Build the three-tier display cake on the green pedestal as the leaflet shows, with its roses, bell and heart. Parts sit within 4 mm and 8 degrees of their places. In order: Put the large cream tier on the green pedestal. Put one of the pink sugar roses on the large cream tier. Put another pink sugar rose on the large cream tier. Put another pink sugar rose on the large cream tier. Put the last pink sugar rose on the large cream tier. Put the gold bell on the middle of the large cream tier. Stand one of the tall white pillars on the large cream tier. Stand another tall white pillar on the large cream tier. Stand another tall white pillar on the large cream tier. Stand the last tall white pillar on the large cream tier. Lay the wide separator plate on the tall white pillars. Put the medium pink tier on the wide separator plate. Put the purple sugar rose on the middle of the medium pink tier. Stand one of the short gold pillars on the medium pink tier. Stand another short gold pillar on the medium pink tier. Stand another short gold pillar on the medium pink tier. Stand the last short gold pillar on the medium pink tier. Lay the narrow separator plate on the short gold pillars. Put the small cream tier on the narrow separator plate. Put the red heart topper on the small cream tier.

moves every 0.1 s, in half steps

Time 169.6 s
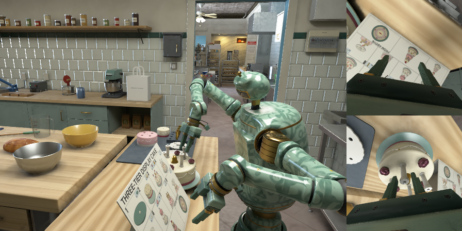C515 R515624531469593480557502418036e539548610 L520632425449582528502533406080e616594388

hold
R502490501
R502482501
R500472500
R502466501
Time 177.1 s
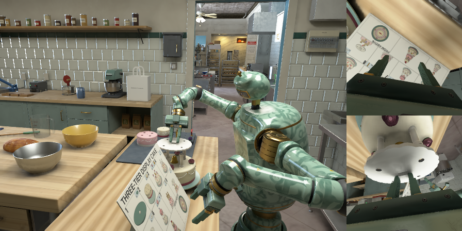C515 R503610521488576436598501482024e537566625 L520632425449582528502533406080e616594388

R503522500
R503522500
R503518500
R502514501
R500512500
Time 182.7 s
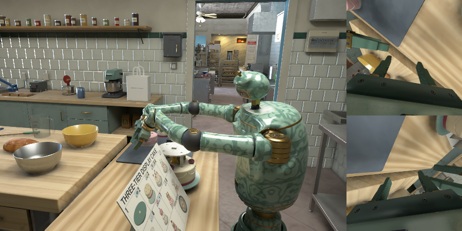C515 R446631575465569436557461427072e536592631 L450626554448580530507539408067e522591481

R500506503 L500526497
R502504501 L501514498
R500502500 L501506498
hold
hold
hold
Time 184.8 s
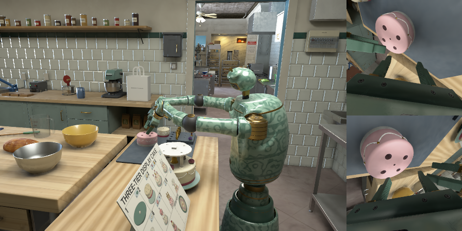C515 R457632651460568439550461423072e550592696 L459629630451580534499538408067e525593548

B498471494
B499479496
B500488498
hold
hold
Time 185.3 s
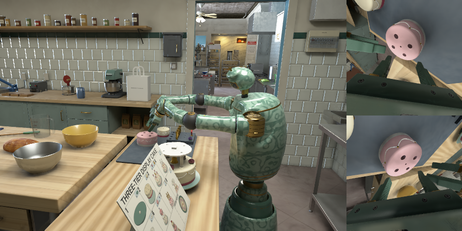C515 R458632660459568440549461422072e553592707 L461629639451580534498538408067e526593559

hold
hold
hold
hold
hold
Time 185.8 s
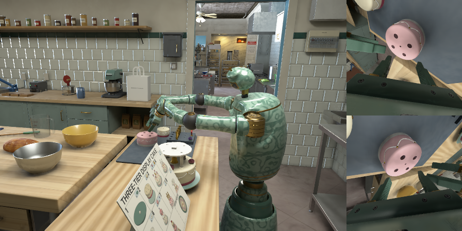C515 R458632660459569440549461422072e553592707 L461629638451580534498539408067e526593558

hold
hold
R499502504496498502500 L498504499502502504500
R497506508494498505500 L497510498506506509500
R495508511491498506500 L497514498509510511500
R495508511490496507500 L497514498511510513500
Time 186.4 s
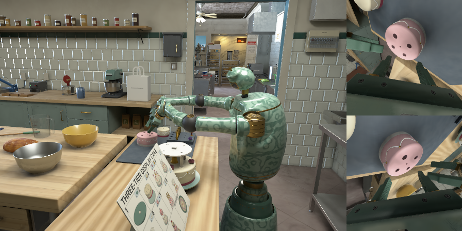C515 R458634662458565436552459425072e553595707 L460631638448576539493542409067e525596554

R496506509491496506500e500528497 L497512498509508511500
R497504508495498504500e502524497 L498510499507506507500
R499504504496500502500e501518498 L500506497504504505500
R500502503498500503500e500510500 L501502498502502504500
Re500506500
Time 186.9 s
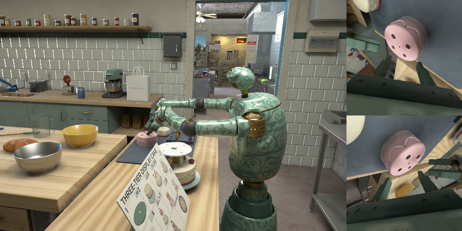C515 R457635663457560432555457428072e553600706 L459634638445570546485546412067e524600549

hold
hold
R501498498
hold
hold
hold
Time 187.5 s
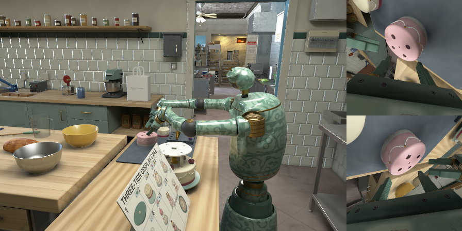C515 R457635663457559432555457428072e554601706 L459634638445570546485546412067e524600549

R501510496498498499500 L502506501
R501522491500498497500e494522488 L503514502
R501530488500498497500 L503522502502502501500
R502530494 L503524502
R502526494 L503530502500500503500
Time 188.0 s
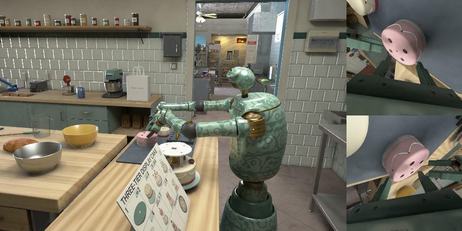C515 R457642662459560431555456429072e553605704 L460639638445569547484546413067e524603549

R503520492 L502534504
R503516492 L501528506
R503510492 L500518507
R503502490 L499508512
R504500488 L498502513
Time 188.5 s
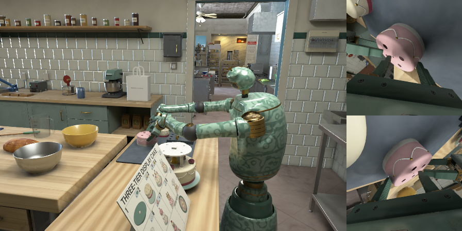C515 R457645660458560432555456428073e553607704 L459645640444569546484546412068e525606551

R505500486 L500498514500500500497
R504500483 L502498518
R504498481
R504498481497496498508 L504496515
R504498481496494499500 L504496515507504500507
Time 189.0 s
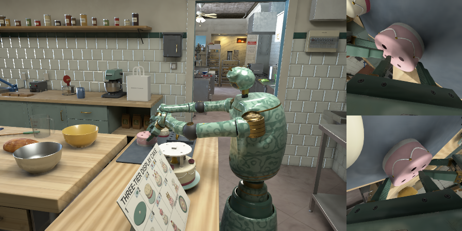C515 R457645660457561433553457427075e554607705 L459645640444570544486543411068e526606554

hold
hold
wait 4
R506488482 L502486514
R506476482 L504472515
R506456482 L505452513
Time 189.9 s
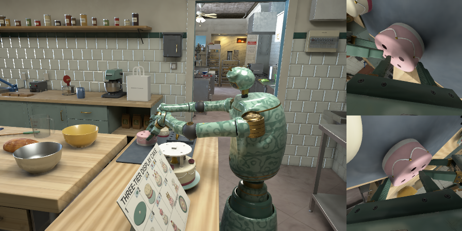C515 R457644660457561433553458427076e554606705 L459644641444571544486544411069e526605554

R507444480 L505442513
R505448479 L503444512
R504462481 L505456513e497476500
R504472481 L502470514
R504480481 L505478513
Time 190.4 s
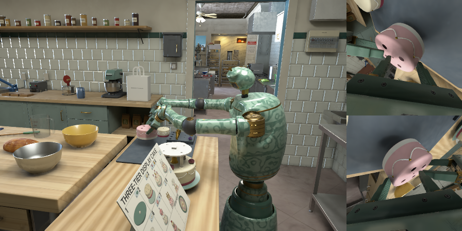C515 R457632660457561433553458427076e554601706 L459633641444571544486544411069e525598554

L505486513
hold
hold
R507496480
hold
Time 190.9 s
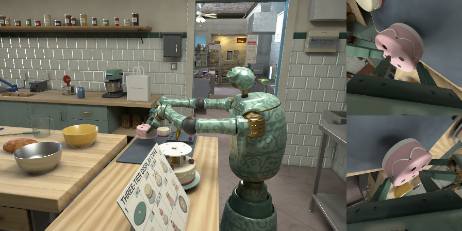C515 R457631660456561433553458427076e554601706 L459632641444571544486544411069e525598553

hold
hold
R510488465 L510484500
R517478448 L517474483
R524466431e499480504 L523462465
R530458420 L526456453
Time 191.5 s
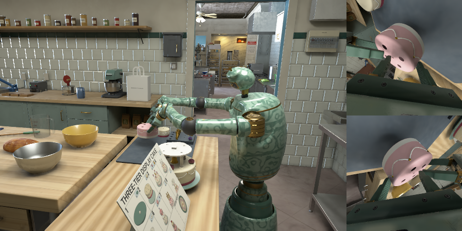C515 R459628654456561434553458426076e554598708 L461628635444570544486544411069e523597546

R533450408494494498500 L530448440
R538446399 L534442431
R540442393 L536440425506506499500
R540442393 L536440425
R542440393 L536438425e517470414
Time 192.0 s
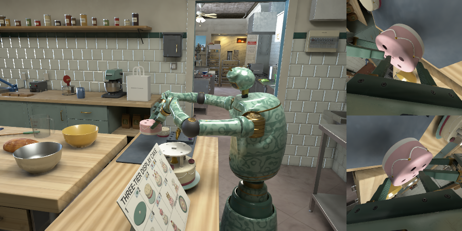C515 R467614633456561434553458426076e554589707 L470614613445570545485544412069e523591522

R542440393494494498500 L536438425
R542440393 L536438425
R543442391e480454463 L536440422
R545448389 L535446420
R544456387496494499500 L536456418506506502500
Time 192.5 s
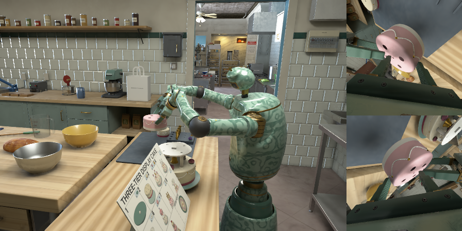C515 R476599609456561434552458426076e549576699 L479599589445570545485544412069e531583500

R546470383 L539470415
R549484380 L540482410
R549494380494494498500 L540490410
R549498380e476472427 L540496410
R550498381e481470423 L541498411
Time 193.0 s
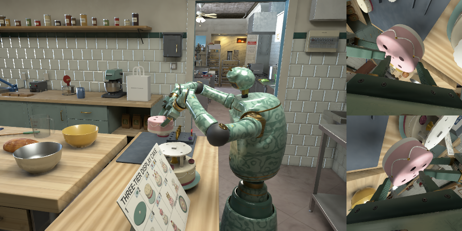C515 R486596581455561435552458426077e544565683 L489595562445570545484544412069e549584477

R550498381 L541498411504506501500
R552500380494496498500 L541496409
R550500381 L540498410
R549498383 L538498412
R547498389 L536498418
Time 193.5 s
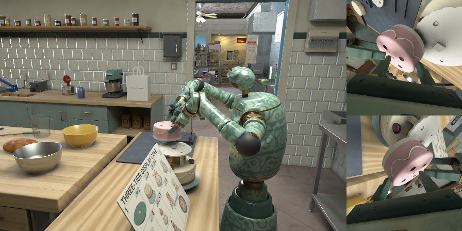C515 R497596554455561435551458425077e542558660 L500595534445570545483544412069e575587462

R544498401 L533498430
R539498415e507496429 L528498444506504502500
R532498432e506500443 L521498461
R526498447 L515496476
R519498460 L510496490
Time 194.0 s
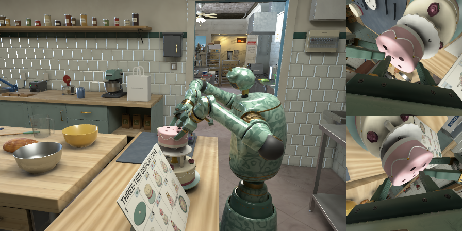C515 R504596536455561435551458425077e543557644 L506596516445570545483544412069e592588458

R517498470 L506496499
hold
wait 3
R510498485
hold
hold
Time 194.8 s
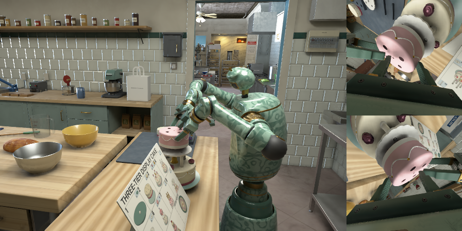C515 R504596534454561435551458425077e544557642 L507596514446571545483544412069e594588457

R513504482496498499500 L502504511507508500500
R516510477496500499500 L504510508507510500500
R517512476497500498500 L505510506508508503500
R517510480 L504508508508508503500
R514510483494496498500 L502508511
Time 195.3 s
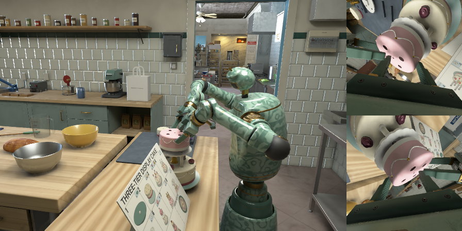C515 R506599532452561437549459423077e545556639 L508598512447570548480545413069e597588457

R510512485 L501508516
R509510487 L501508516
R510508485 L501506516
hold
L500500517
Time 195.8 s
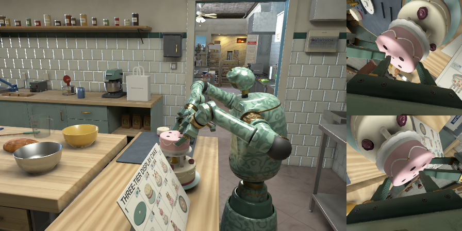C515 R506601532452561437548459423077e544557639 L508601512447570548480545413069e598588457

R509500487 L500498517
hold
hold
R510504485 L500502517
R511508488496496499500 L501506516504506501500
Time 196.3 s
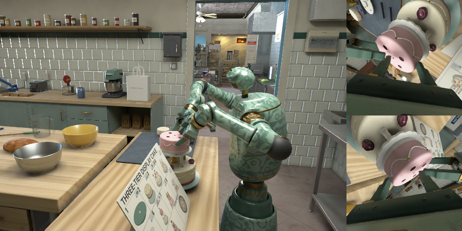C515 R506602532452561437548459423077e544557639 L508602512448570548480544413069e598588457

R509506491497498498500 L499504512
R503502495498500499500 L500500507503502502500
R500500500 L502498501502500501500
R500500503500498500500 L501498498
R500500503500500500500 L501498498
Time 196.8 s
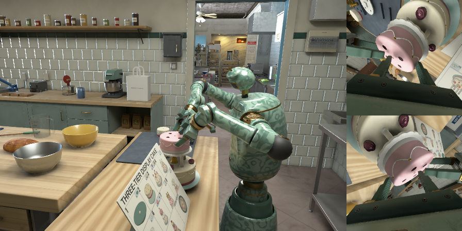C515 R506602533451561438548459422073e544557639 L508602512448570549479545413065e598588457

R500498503 L503500500500500500500
L503498500
hold
hold
hold
R501484506 L501492498
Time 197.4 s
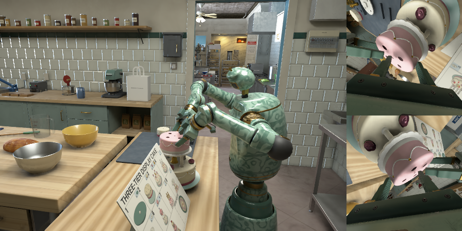C515 R506602533451561438548459422073e544557639 L508602512448570549479545413065e599588457

R501468508 L502486497
R501450508 L502482497
R502442511500498500497 L502482497
R507472532504494501500e504482532 L500478497
R513512558507490500500e496490554 L500472497
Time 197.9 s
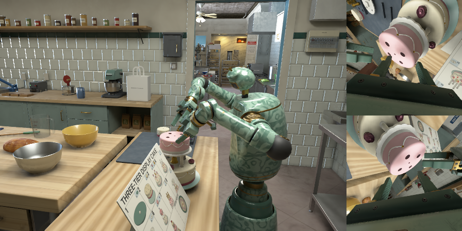C515 R506592537452562438549460423070e546553644 L508597510448570549479545413065e597588457

R518534582512488501500 L501468498
R521542594514486500495 L503468500
R523546598516484499500 L508478496
R524548601517484497500 L513492489
R524548601517484500500 L520502485500498500500
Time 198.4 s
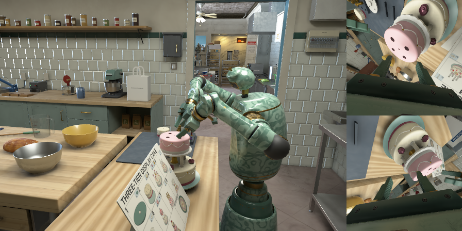C515 R511603562460569440559469426065e544554667 L509591509448570549479545413065e597587457

R525548599517484500495 L523506485e528508498
R525548599517484500500 L526508481
R522548600517482500497 L527508480500498500500
R524548601516482499500 L530510479
R524546601516484499497e531524576 L531510480498498499500
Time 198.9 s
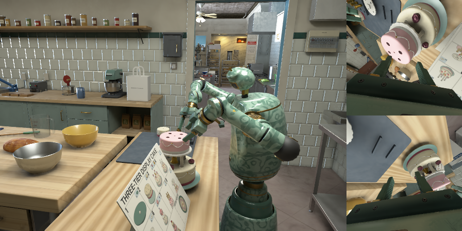C515 R517615588468577444571480432057e549562690 L516594504447570548480545413065e606589457

R523548602518484498500 L530508479
R524548601518484498497 L527508480500498500500
R524548601516484499500 L523508482
R523546602517484500497 L520506485
R523548602517484500500 L519506487500498500500
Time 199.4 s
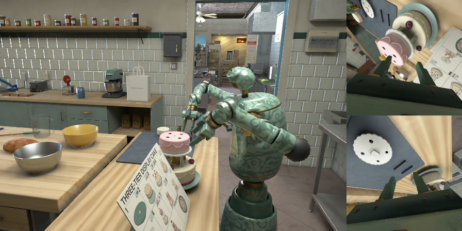C515 R523627616476585452580490441048e561570711 L523596499446570547481544412065e616589459

R524546601517484500500 L518506488
R524546603517484500500 L514504490
R522544600516484499495 L509502494
R519542590516486499500 L507502493e502508501
R517536576513488499500 L509502494
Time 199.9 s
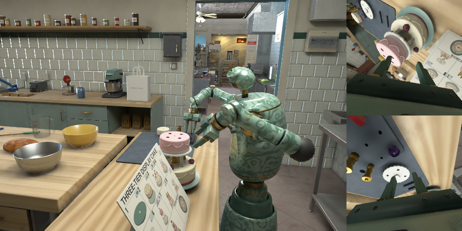C515 R529639642482590461588497453043e578580725 L526597497446570546482545412065e620591460

R512526555510490500500 L506502495
R509518539508494499500e522502511 L504502498
R504512525506498499500 L504502498
R502504514503498500500
hold
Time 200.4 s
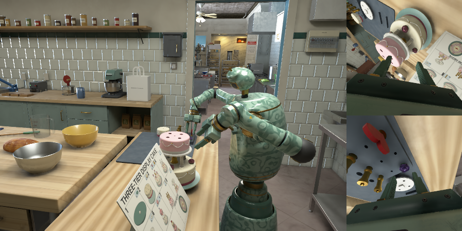C515 R531643652484592465591499458043e584582728 L528598496446570546482545412065e621591460

hold
R500500500
hold
hold
R501508498
R501514496502500501500
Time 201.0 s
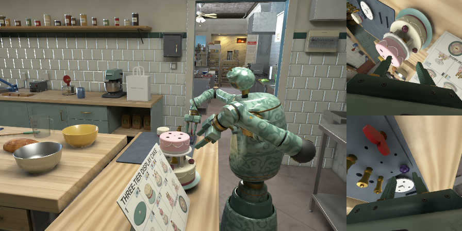C515 R531645652485593466591499458043e584582728 L528598496446570546482544412065e621591460

R500520493
R501522491
R501526496
R500528500499500502500
R502524501
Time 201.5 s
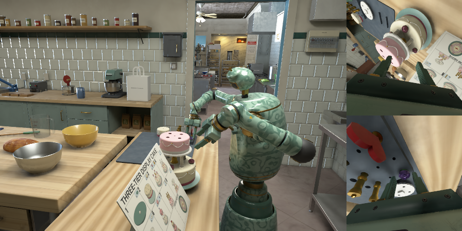C515 R531652651484593466591500458043e582585727 L528598496446570546482544412065e621591460

R502516501
R502510501
R500508500
R500504500
hold
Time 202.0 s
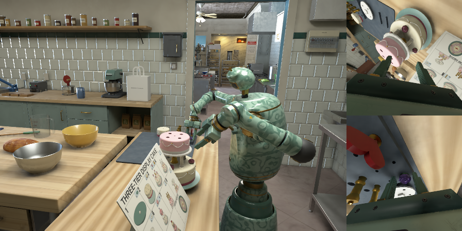C515 R531654651484593466591500458043e582586727 L528598496446570546482544412065e621591460

R502500501500500500460
R500500500500500500460
R500498500500500500464
hold
R500500500
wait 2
R500490500
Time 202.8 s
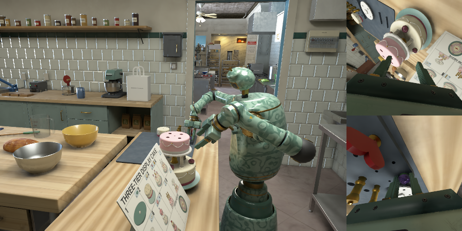C515 R531654651484593466591500458027e582586728 L528598496446570546482545412065e621591460

R500480500
R500468500
R498460496
R492456477
R484456457
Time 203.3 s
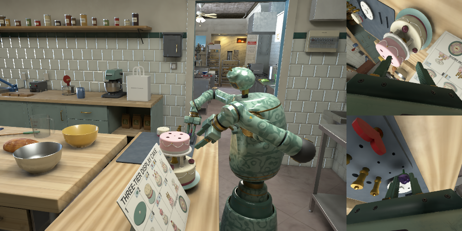C515 R530645649484592466591501458027e581583727 L528598496446570546482544412065e621591460

R477448439500502500500e442454461
R473440427 L501500498
R473436424500504500500
R473436424
R471436423497502500500
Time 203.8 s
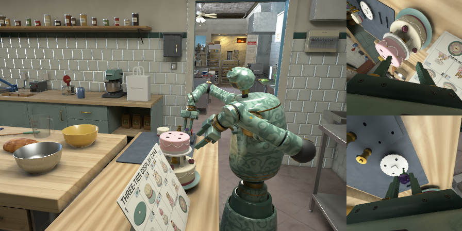C515 R523630630483593467590501456027e565569713 L528598496446570546482544412065e621591460

R471436423497502500500
R471436423
R471434423499504502500
R472434426499504502500
R473436424
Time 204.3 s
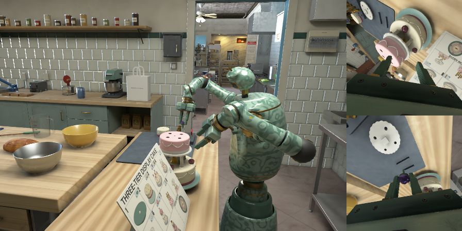C515 R515612609482593467588500453027e554557695 L528598495446570546482544412065e621591460

R473436424499502502500e481460423
R471436423499504502500e485462421
R470436425499504502500e487470419
R472436426497504500500e489474416
R477446437
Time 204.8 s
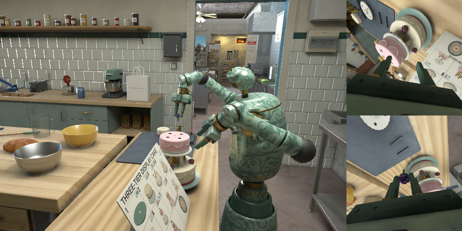C515 R508595588482593467587500451027e550548672 L528598495446570546482544412065e621591460

R480454449499502502500
R485466462
R491478474
R495486487
R496490492
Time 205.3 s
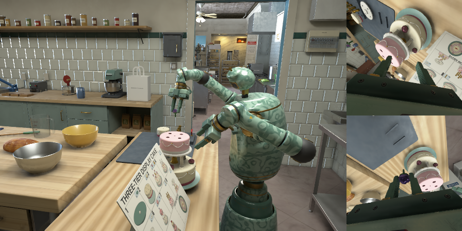C515 R504587578481592467587500450027e549546661 L528598495446570546482544412065e621591460

hold
hold
hold
B500502501
B500509503
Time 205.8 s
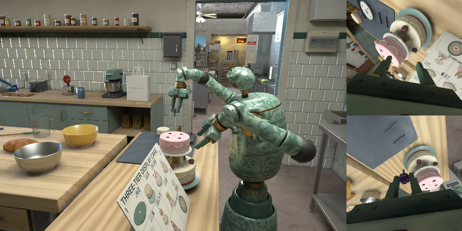C515 R504587577481592467587500450027e549546660 L528598495446570546483544412065e622591460

B500518505
B500527508
R502500494 B500534510
B500540512
B500544513
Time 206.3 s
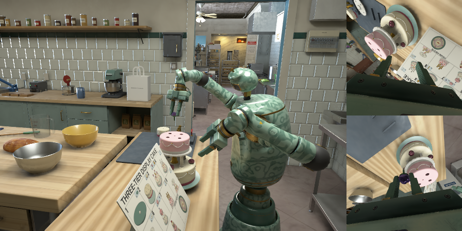C515 R503587555482592466588500453027e545546642 L530598474444570544486544412065e624591444

B500546513
B500545513
B500542513
B500538511
B500531509
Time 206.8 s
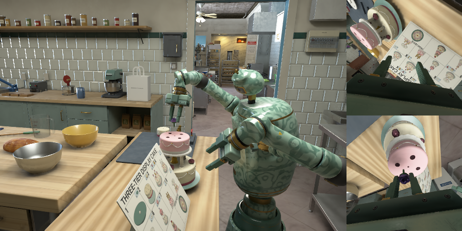C515 R503587527483592466590500457027e541546615 L533598447442570542490545411065e630591421

B500522507
B500514504
hold
hold
hold
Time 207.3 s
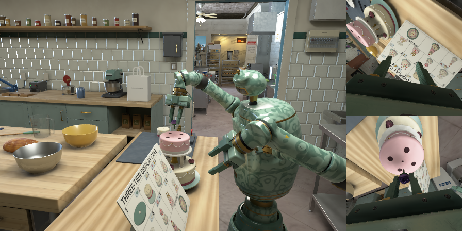C515 R503587521484592465591500458027e540546607 L534598441442570541491544411065e631591414

hold
hold
R504508498
R507516497
R507518497
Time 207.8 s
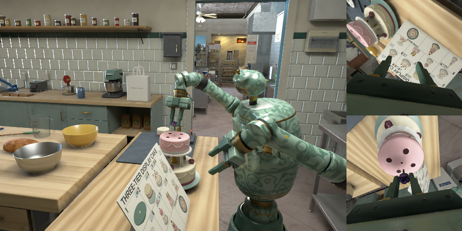C515 R504589520484592465591500458027e540546607 L534598441442570541491544411065e631591415

R505516496
R504512498
R503506500
R502502501
hold
hold
